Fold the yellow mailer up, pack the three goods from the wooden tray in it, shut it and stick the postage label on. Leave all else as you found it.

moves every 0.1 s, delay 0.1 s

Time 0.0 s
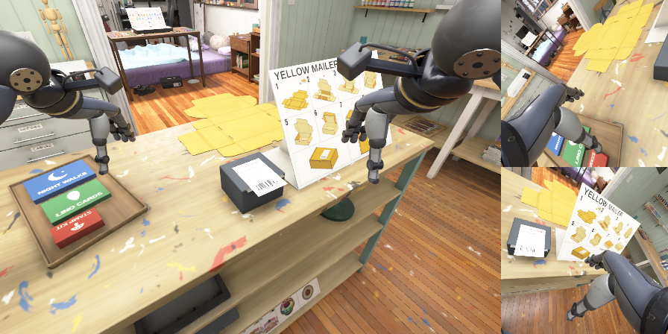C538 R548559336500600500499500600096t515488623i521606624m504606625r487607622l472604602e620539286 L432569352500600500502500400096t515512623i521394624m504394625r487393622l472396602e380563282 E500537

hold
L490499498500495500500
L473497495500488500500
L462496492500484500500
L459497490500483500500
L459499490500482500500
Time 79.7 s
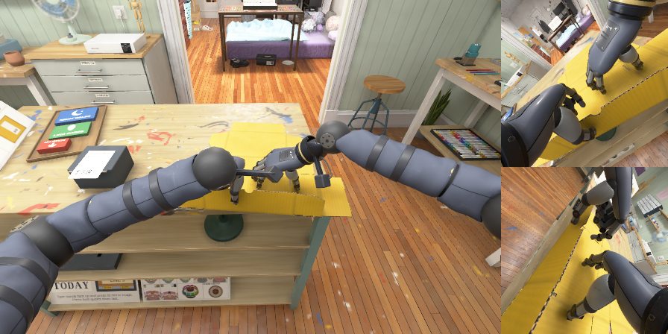C542 R519624367499598521401496513096t516488623i524595627m504606626r487606622l472604602e603574305 L492614353501600510492510401027t515484624i516427620m506456569r490459562l479460556e415592301 E499542

R503523495i499496501 L497480494499506500500t500494499i500503499
Ri501495501 L493489504499507500500t500495499i500503499m500500499
Rt504499500i503496501 L488494510499510500500t500496499i500503499r500500499
L484497513499514500500t500496499i500503499
Rt505499500i504497500 L480499516499517500500t499519497i498487493m500500506r500501506l500501505
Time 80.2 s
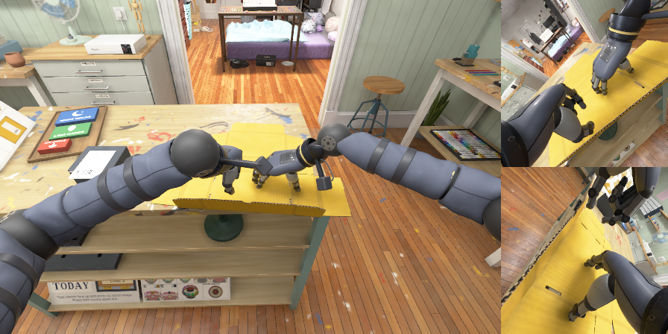C542 R519624367499598521401496513096t512488623i519597626m504606626r487606622l472604602e603575305 L490604350502600510479510403016t516474623i517432619m506456568r490459561l479460555e410588302 E499542

Rt506499500i505498500 L478500518499518500500t500514490r500501506
L478500518499519500500t500509485i499489493
Rt507499500i505497501 L478500518500519499500t500502491i501499494m500500502
Rt507499500i505496502 L478501518500519499500t500498493i501503496
Rt507499500i505495502 L479502519500519500500t499490498i501510498m500500499r500500498l500500499
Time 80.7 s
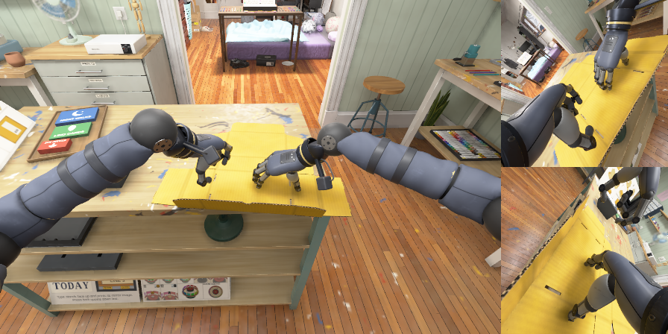C542 R519624367499598521401496512096t513488623i519598626m504606626r487606622l472604602e603575305 L478603358505600507446509416032t516485610i515421610m506456574r490460566l478461560e398584295 E499542

Rt507499500i505496501 L481503519500519500500t500498497i500501499m500500501r499500500l501500500
Ri506497500 L482505519500519500500t500493498i501506498m500500499r500500499l501500499
Rt508499500i506498500 L483507520500519500500t500504499i499496500m500500501r500500501l500500501
L485509521500519500500t500503500
Ri506497501 L486511520500519500500i499496501
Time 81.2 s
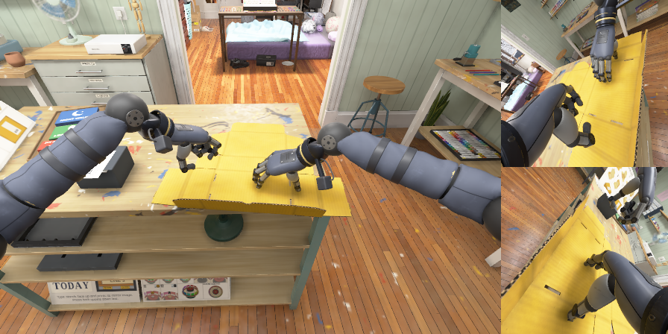C542 R519624367499598521401496513096t514488623i520598626m504606626r487606622l472604602e603575305 L468604366507600506420509440022t516479606i517427607m506456574r490460565l479461559e396583294 E499542

Ri505496502 L487511520500519500500
Rt508499500 L487512521500519500500l501500500
Ri505496501 L487513521500519501500
Ri506498500 L487514521500519501500
R502521497497500495500i506500500 L490518519500517501500
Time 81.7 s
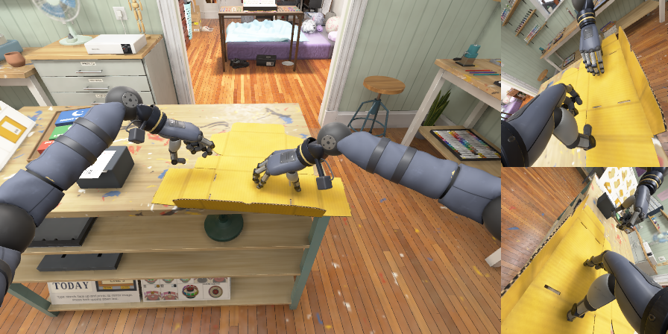C542 R519624367499598521401496513096t515487623i520597627m504606626r487606622l472604602e603575305 L461609376509600503404509472028t516483607i516424608m506456575r490460566l479461560e404582301 E499542

Ri506503499 L493524515500513500500
Rt507500500i506504499 L496529510500508500500
R502521497i506506498 L499532506500504501500
Rt507500500i506507498 L501525503
Ri506508498 L500513502
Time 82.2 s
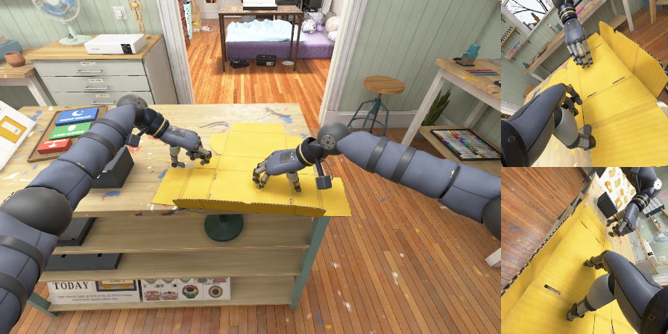C542 R520624367500598521401497513096t515488623i521598627m504606626r487606622l472604602e603575305 L458621382509600501401509492028t516483607i516424608m506456575r490460566l479461560e416581307 E499542

Rt508499500i506509497
Ri506509497
Rt507499499i506509497
Rt507499499
Rt507499499i505507497m501500500
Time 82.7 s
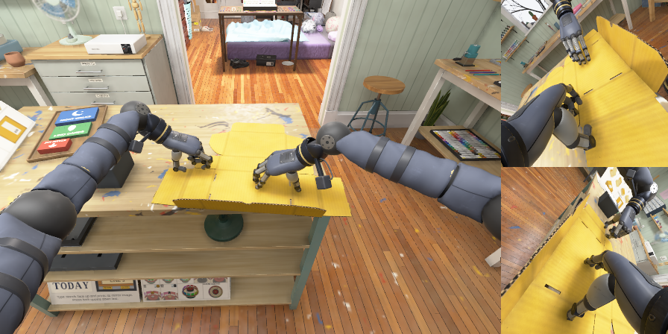C542 R520624367501598521401498513096t515488623i522604625m504606625r487606622l472604602e603574305 L458624382508600501401509493028t516483607i516424608m506456575r490460566l479461560e416582307 E499542

R502520498t505500500 L500503502
Rt502500500i501502499m502501501
Rt501501500i501502499
Rt504501500i500502499
Ri499501499m503502501
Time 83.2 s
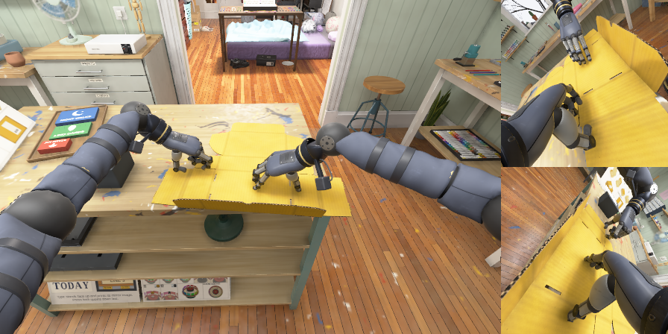C542 R520625367501598521401498513096t513487622i525608623m503606624r487606622l472604602e603575305 L458624382508600501401509492028t516483607i516424608m506456575r490460566l479461560e416582307 E499542

Rt501502501i499501500
Rt505503501i498501500m503502502
Rt501504501i498500500
Rt505504501i497499501m504502502
Rt502504501 L500502503
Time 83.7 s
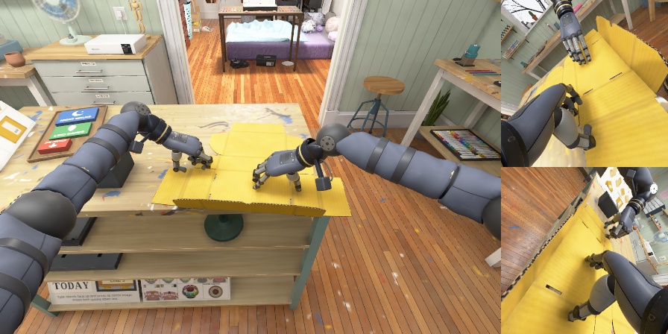C542 R520625367501598521401498513096t513488622i523609623m502606625r487606622l472604602e603575305 L458624382508600501401508492028t516483607i516424608m506456575r490460566l479461560e416582307 E499542

Rt506504501i498498501m505502501 L501505508499502500500
Rt503504501i499498501 L503508514499504500500
Rt504504501i499497501 L504508516500504500500
Rt504504501 L503507514500503500500
Rt506503501 L502506510500503500500e544471514
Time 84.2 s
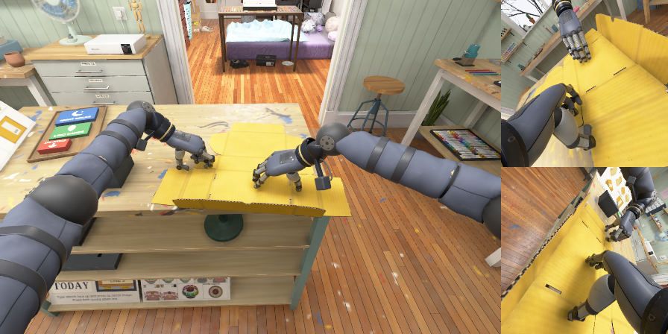C542 R520625367502598521401499514096t514488622i520607624m503607625r487606622l472604602e603574305 L459626386509600500400509497028t516483607i516424608m506456575r490460566l479461560e425578311 E499542

Rt505503501i500498501m505500502 L502504505e539474510
Le520486504
hold
Ri501498500
Rm505501501
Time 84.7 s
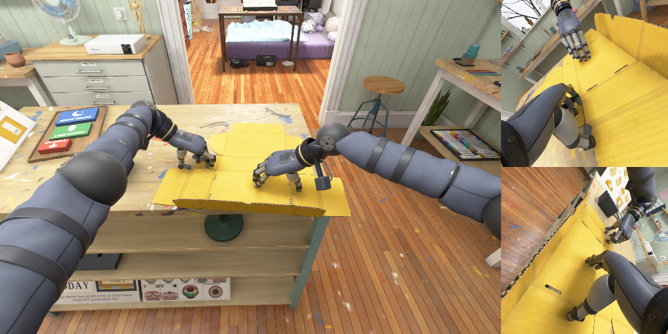C542 R520625367501598521401498513096t514488622i520605624m504606626r487606622l472604602e603574305 L460627387509600501400509499028t516483607i516424608m506456575r490460566l479461560e440568315 E499542

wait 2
Ri500498501
Rt504504500i500496501
Ri500495501m504501500
Ri500494502
Rt504505502i500491503
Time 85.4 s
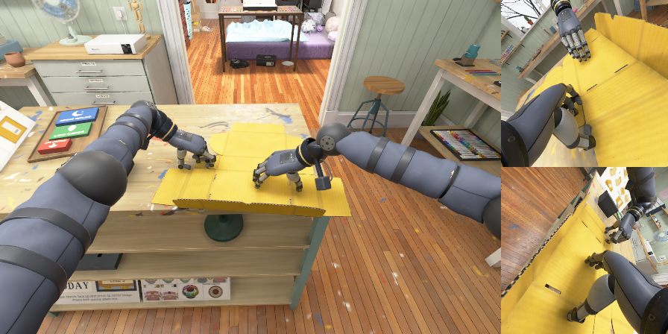C542 R520625367501598521401498514096t514487622i521605624m504607625r487606622l472604602e603574305 L460627387509600500400509499028t516483607i516424608m506456575r490460566l479461560e440568315 E499542

Ri500489503m504500501
Rt505505502
Ri501489503 Le494505499
L501503502
Rt505505501i502489503
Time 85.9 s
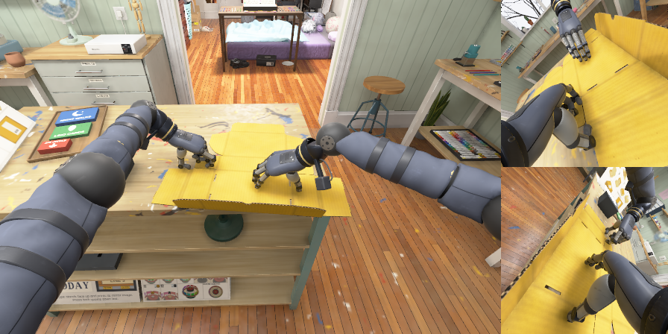C542 R519625367501598521401498513096t514487622i520603625m505607626r487606622l472604602e603575305 L460627387509600500400509499028t516483607i516424608m506456575r490460566l479461560e439569315 E499542

Rm502500500 L501502502500501500500
Ri502489502
hold
hold
L501503503
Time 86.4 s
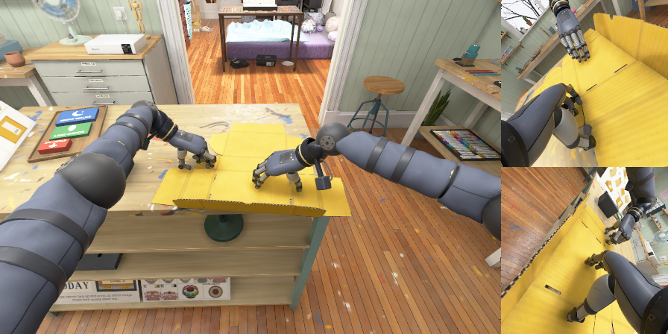C542 R520625367501598521401498513096t514487622i520603625m505607625r487606622l472604602e603574305 L460627387509600501400509500028t516483607i516424608m506456575r490460566l479461560e439569315 E499542

Rm501499500
hold
Ri503488503m500499501 L500502502
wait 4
Rm499499500
Ri504488503
Rm499498500
Rm499498501
hold
Ri505488503
Rm499499500
hold
hold
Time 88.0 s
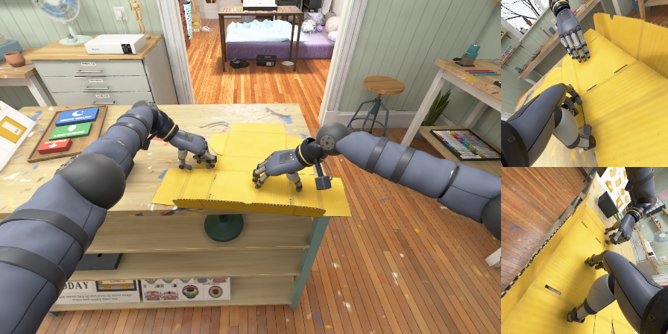C542 R520625367501598521401498513096t514487622i520603625m504606625r487606622l472604602e603575305 L460627387509600500400509500028t516483607i516424608m506456575r490460566l479461560e439569315 E499542

hold
hold
Rm500501500
hold
hold
Ri505488503
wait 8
Ri505489502
hold
hold
Ri505488503
hold
hold
hold
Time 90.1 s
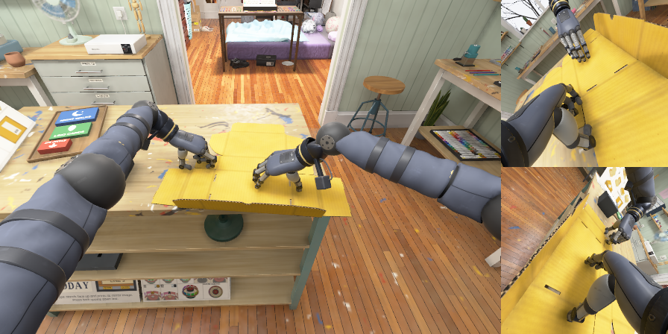C542 R520625367501598520401498513096t515487622i521603625m503606625r487606622l472604602e603574305 L460627387509600500400509500028t516483607i516424608m506456575r490460566l479461560e439569315 E499542

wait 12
L499497504499499500500e486506497
L499492504499497499500e474513494
L498494505500494498500e470515492
L497496508501490497500e474513493
L497501509500487496500e478514492
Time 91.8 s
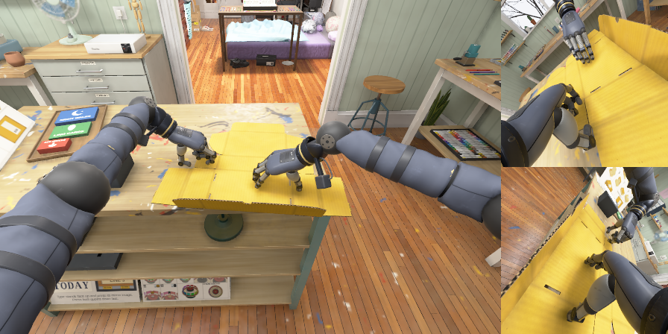C542 R520624367501598520401498513096t515487622i521603625m503606625r487606622l472604602e603574305 L460624388510599501401510495028t516483607i516424608m506456575r490460566l479461560e430573313 E499542

L497501511500484495500
L496501511500484494500
R502520497 L496502510501485495500
R502513497 L497504508501489496500
R501506497 L499506506500493497500
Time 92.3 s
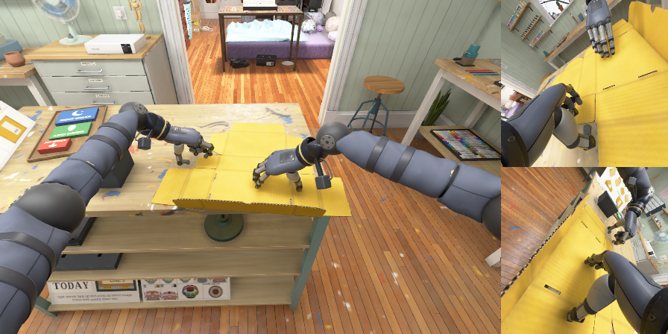C542 R520624367501598520401498513096t515487622i521603625m503606625r487606622l472604602e603574305 L459623392517598505407518469028t516483607i516424608m506456575r490460566l479461560e419581308 E499542

R501505498 L500509503500496499500
R502505498 L500512500
Rt498499501 L500509499
Rt497498501i502491502 L500503499
Rt497497500 L500503493500499500500
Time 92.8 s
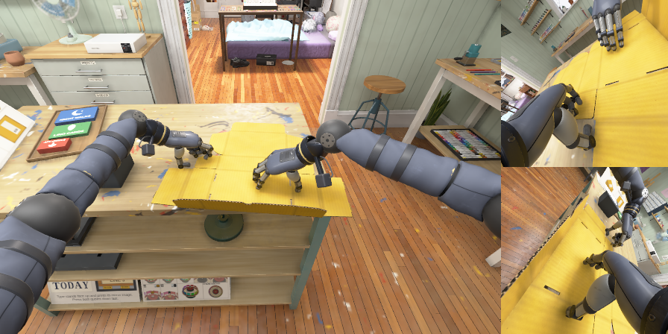C542 R520624366502598519401499513096t518491623i524600626m503606625r487606622l472604602e603574305 L458627393519598507409520463028t516483607i516424608m506456575r490460566l479461560e418584306 E499542

Ri501492502 L500503485500497499500
Ri500492502 L499503480500496499500
L498504479499494500500t503501500
Ri499494501 L499504480499493500500
Ri499496500 L500504482499494499500t504501500
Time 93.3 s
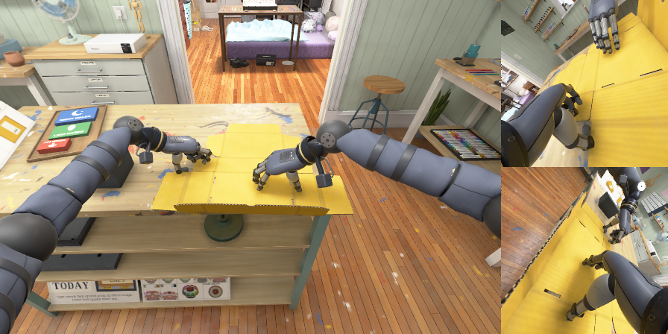C542 R520623366501598519401499513096t516488623i525597627m503606625r487606622l472604602e603574305 L458627386518598509412520457027t514482606i516424608m506456575r490460566l479461560e407589299 E499542

Ri498498500 L501504488500496499500
Ri498500500 Lt505501500
Ri497500500
Ri497500500 Lt505502500
Ri497500499 Lt505502500
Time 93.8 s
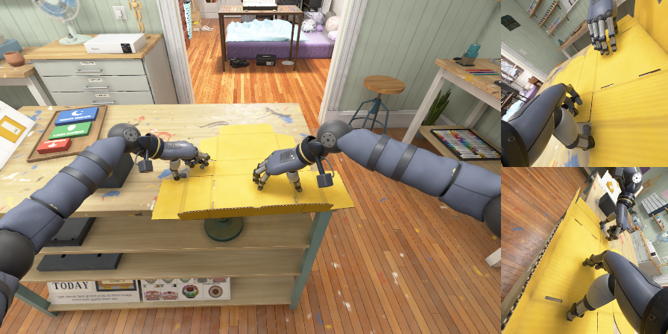C542 R520623365501598519401499512096t516488623i523597627m503606625r487606622l472604602e603574305 L457627381518598510415520452028t514483606i516424608m506456575r490460566l479461560e401592293 E499542

Ri497501499 Lt506502500
R501508502 L501503500
R501511501i498498501 L501498502499501500500
R501514501i499496501 L501492504
R501518501 L501492504500502500500
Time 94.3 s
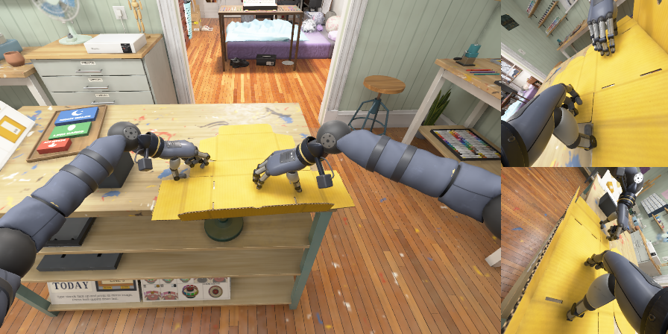C542 R520624366501598519401498512096t515488623i519599626m503606625r487606622l472604602e603574305 L458626381518598509414520453029t518484607i516424608m506456575r490460566l479461560e402591294 E499542

R501521502i501497501 L500497503500503501500t498500500
R501522502 L499502503499504501500t496499500
Ri502497501 L499503504499505501500
L500504504499506502500
Rt501502501i503498500 L500503504498508503500
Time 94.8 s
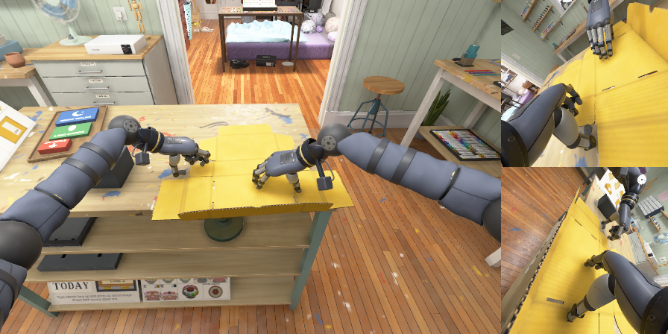C542 R519624366499598520401496512096t514487623i519598626m503606625r487606622l472604602e603575305 L457624382516598508411518459028t517483607i516424608m506456575r490460566l479461560e403589297 E499542

L499503503498512504500
L500503503498515504500
Ri503497501 L500504503498516505500
Rt501503501i504497501 L500503503498515505500
L500503503498509503500
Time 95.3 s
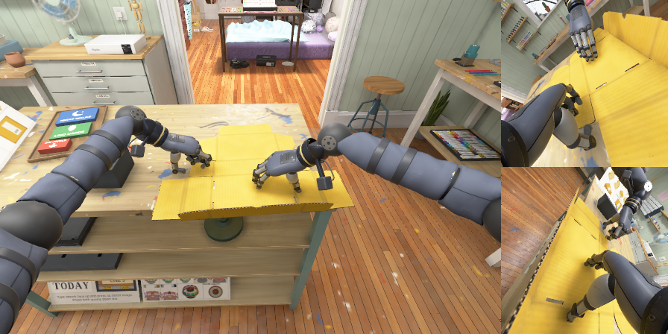C542 R519624366499598520401496512096t515486623i519598626m503606625r487606622l472604602e603575305 L457624382510599502402510482028t516483607i516424608m506456575r490460566l479461560e411585304 E499542

Ri504495501 L500503503499503501500
Rt501504501i503495502 L499503503
Ri503495501
Ri503495501
Rt501505502
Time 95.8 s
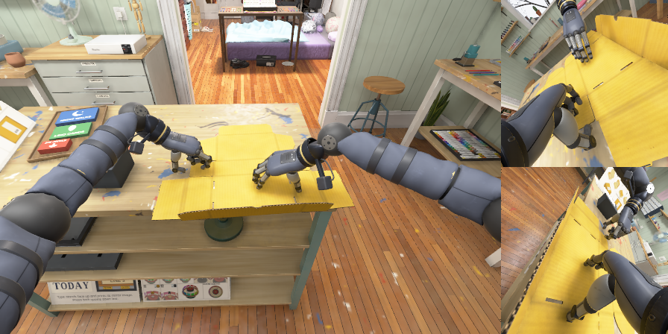C542 R519624367499598520401496513096t515486622i520598626m503606625r487606622l472604602e603575305 L457624382508600501401508487028t516483607i516424608m506456575r490460566l479461560e414583306 E499542

L499503504
Rt501506502i503494502 L499504504
hold
Ri504494501
Ri504495501
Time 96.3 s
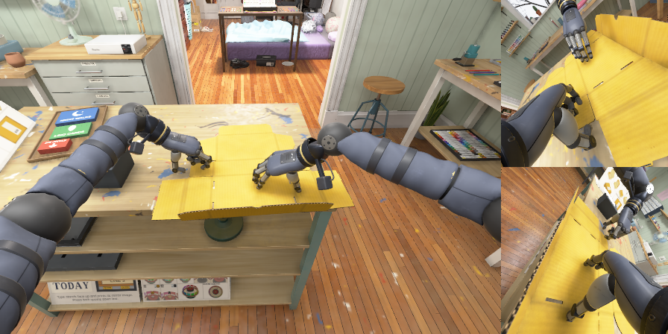C542 R519624367499598520401496513096t515487623i520598627m503606625r487606622l472604602e603575305 L457625382508600501401508487028t516483607i516424608m506456575r490460566l479461560e414583306 E499542

hold
Rt500506502i504495501 L500506503
L501513503
Rt500506502i503496501 L501515503
L501510503499499500500
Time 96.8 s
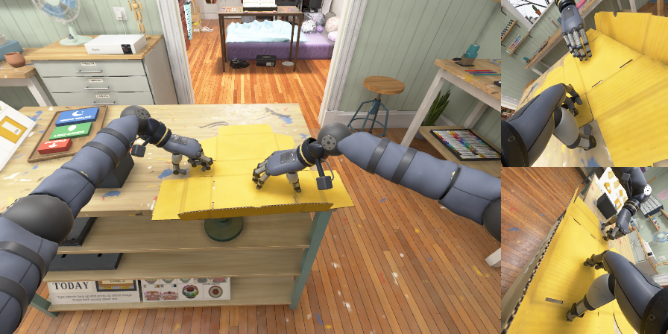C542 R519624367499598520401496513096t515487623i521598626m503606625r487606622l472604602e603575305 L458627382508600501401508487028t516483607i516424608m506456575r490460566l479461560e415583306 E499542

Ri503495501 L503505503
L506505503
L508505504e502498501
Rt500506502 L510505504
L509505504
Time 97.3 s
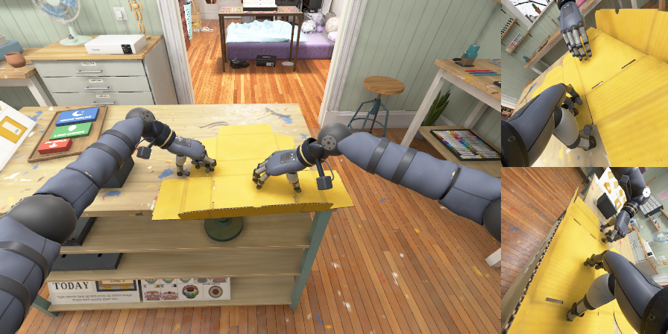C542 R519624367499598520401496513096t515488623i521598626m503606625r487606622l472604602e603575305 L460628382508600501401508486029t517484607i516424608m506456575r490460566l479461560e416584306 E499542

hold
Ri504495501 L507503503t499497499
R502522500 L507497503
Ri503494502 L508491503t499496498
L510486503500501499500t499495497
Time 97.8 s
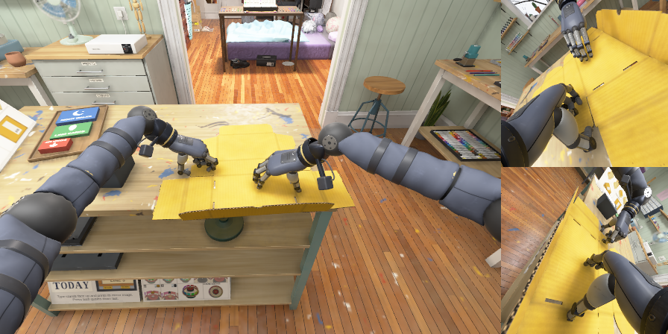C542 R520624367499598520401496513096t515488623i521597626m503606625r487606622l472604602e604575305 L462627382508600500401508486031t517486608i516424608m506456575r490460566l479461560e417583307 E499542

Ri503494501 L513483503t499494497
Ri504495501 L516482504
Ri504497501 L516486504t499493496
Ri504497501
L505503503t498494497
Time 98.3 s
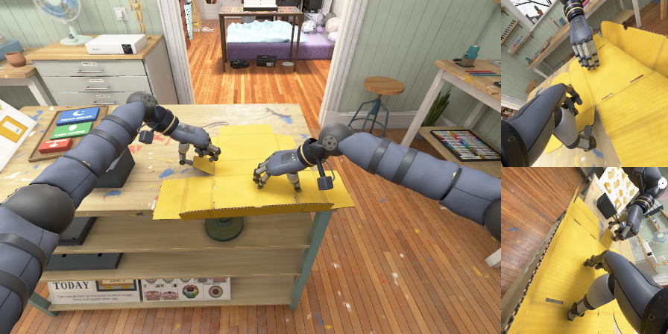C542 R520624367499598520401496513096t515488623i520597627m503606625r487606622l472604602e604575305 L464617383508600501401508486029t516484607i516424608m506456575r490460566l479461560e417580308 E499542

R501522501i504498500 L495506502
Rt501504501i504499500 L490509502
Ri504500500 L489512503
Ri504499500 L489517503t501503501
R501522500t501503501 L491524502t501504502
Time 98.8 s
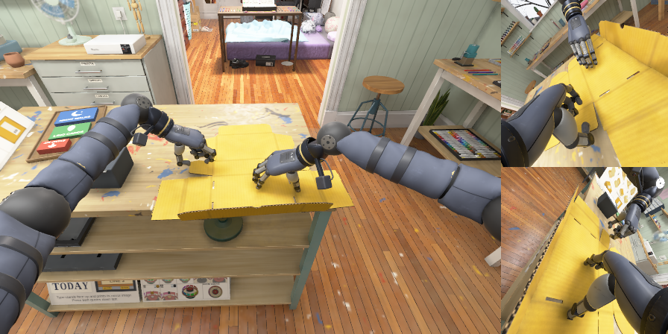C542 R520624367500598520401497513096t515489623i521599626m503606625r487606622l472604602e603575305 L460619382508600501401508487023t515478605i516424608m506456575r490460566l479461560e415580307 E499542

L494524502t501504502
Ri504498501 L498517503
Rt501502501i503497501 L504510504
L510506504
L512504504500499500500
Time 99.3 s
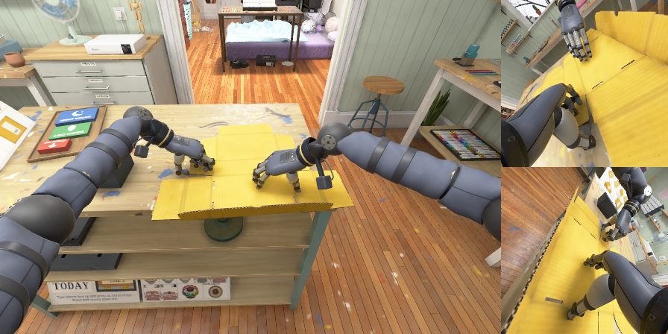C542 R519624367499598520401497513096t515489623i521599626m503606625r487606622l472604602e603575305 L460627382509600501401509487028t516483607i516424608m506456575r490460566l479461560e415584306 E499542

L513501505500498500500i500499500
R501522500i503497501 L510498505
Rt501502501 L506495504
L503492505t500498500i500501500
L502490507t500496499i500504499m500500498r500500499l500500499
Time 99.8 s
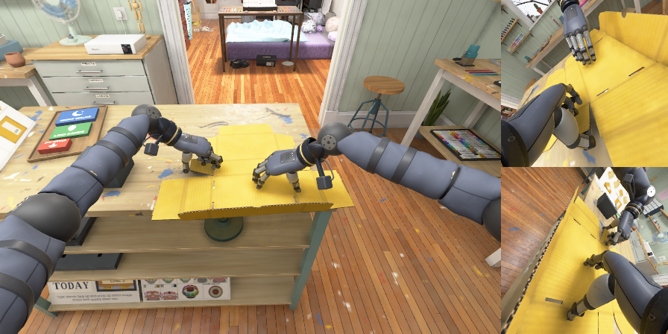C542 R519624367499598520401496513096t515488623i521598626m503606625r487606622l472604602e603575305 L465625383508600501401508485028t516483607i516423607m506456575r490460566l479461560e417584307 E499542

L504489509t501493499i501506499m500500497r500500497l500500497
L506490510i501506499m500500497l501500497
Rt501502501 L508490511i500502499m500500497r500500497
L509492511i500501499m500500497r500500497l501499497
Ri503498500 L511494511i500499500m500500497r500500497l500500497
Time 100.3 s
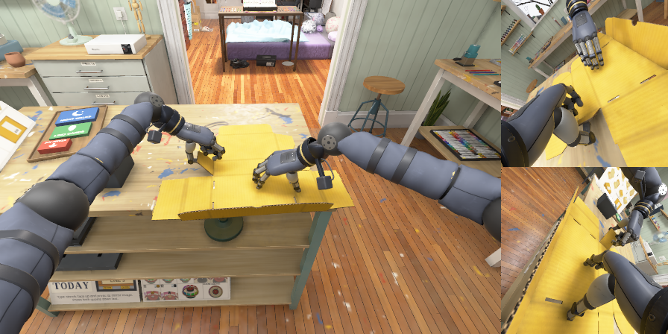C542 R519624367499598520401496513096t515488623i521598626m503606625r487606622l472604602e603575305 L468618386508600501402509485019t517477606i517429606m506456571r490460563l479461557e422579310 E499542

L511496511i500501500m500500497r500500497
Rt500502500 L512498510t499500499i500500501m500500497r500500497l500500498
Ri503497501 L513500508t499499499i500501500m500500497l500499498
L510501507m500500497r500499498l500499498
Rt501502501 L505502505t501494499i501505499m500500497
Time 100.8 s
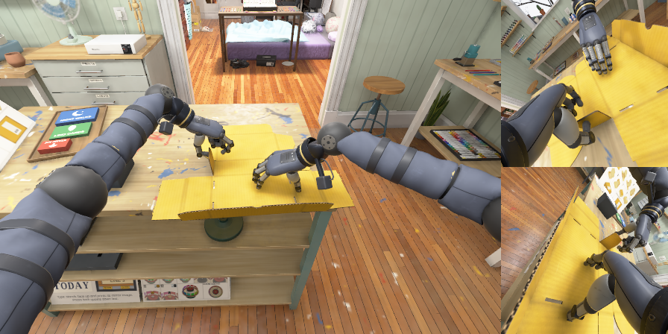C542 R519624367499598520401496513096t515487622i521598626m503606625r487606622l472604602e603575305 L475615390509600501402509485019t517476606i517429606m506456566r490460558l479460553e430574313 E499542

Ri503496501 Lt501494499m500499498r500499498l500499499
Rt501502501 Lt501494499i501504499m500499498r499499499l500499499
Ri503496501 Lt500495499i500503500r499499499l500499499
R502522500i503495501 Lr499499499l500499499
Rt501503501 Lt500497499i500503500r500498499
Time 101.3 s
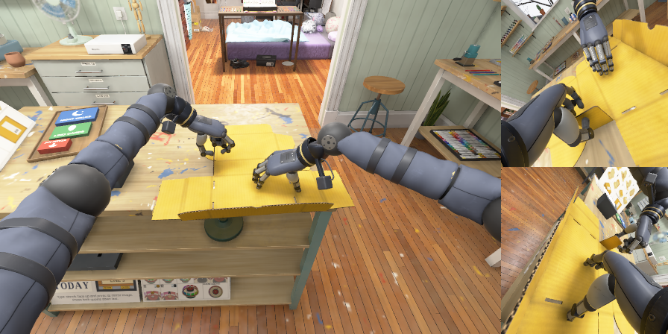C542 R519624367499598520401496513096t515487623i521598626m503606625r487606622l472604602e603575305 L475615390508600501402509485010t517470605i518435605m506455563r490458556l478459551e432574314 E499542

Lt500496500i500503500
Lt501496500i501503500
Ri502494502 L497503503499499501500t501493498i501505498m500500501
L492504504499498503500i501505498
Ri502494501 L491504504499498503500t501490495i501508496r500500501l500500501
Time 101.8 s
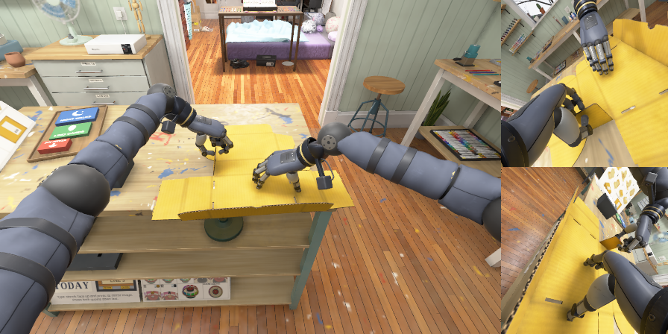C542 R519624367499598520401496513096t515488623i521598626m503606625r487606622l472604602e603575305 L474616390507600501402507484001t518464604i519441604m506455563r490457556l478458551e431574314 E499542

Lt502485492i502513493
Ri503496501 L498503503t502486492i502511494
Ri503496501 Lt502482490i503516492r500500499l501500500
Lt502482489i502517491m500500499
Lt502482488i502518489
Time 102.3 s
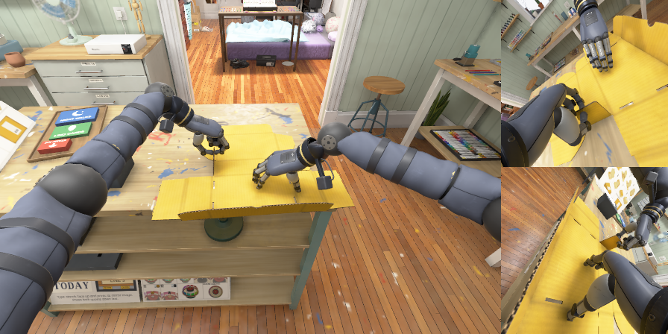C542 R519624367499598520401496513096t515488623i520598626m503606625r487606622l472604602e603575305 L472615390505600501402505483000t518459604i520444605m506455563r490457556l478458551e430573314 E499542

Ri503496501 Lt503480486i504520487
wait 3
Ri503497501
Rt502502500
L500504501502500501500e487503497
L500500493506500501500
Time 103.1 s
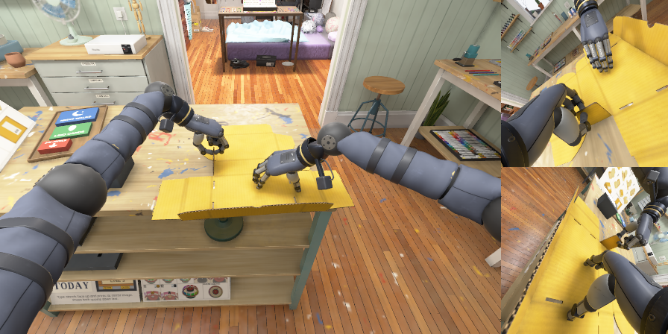C542 R519624367499598520401497513096t515488623i521598626m503606625r487606622l472604602e603575305 L472615390505600501402505482000t518460605i519445606m506455562r490457556l478458551e430573314 E499542

Ri503498500 L501497486508500501500t504479484
Rt502503501i503499500 L501497481509500501500
L504499479510497502500
Rt502504501 L507503479510492502500
L509506479510488502500
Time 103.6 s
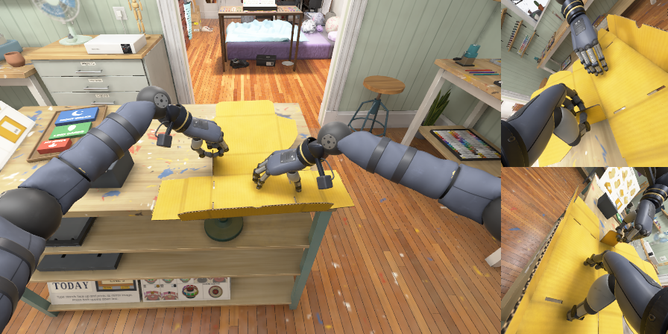C542 R520624366499598520401497513096t515488623i521599626m503606625r487606622l472604602e603575305 L473611382500598519402505479000t516459605i519445607m506455562r490457556l478458551e412580306 E499542

L510510479509486503500
L510513480509485503500t506480485i505519484
L510516482509485504500
Rt502503500i503497501 L510519484509485504500
L509522487509486505500
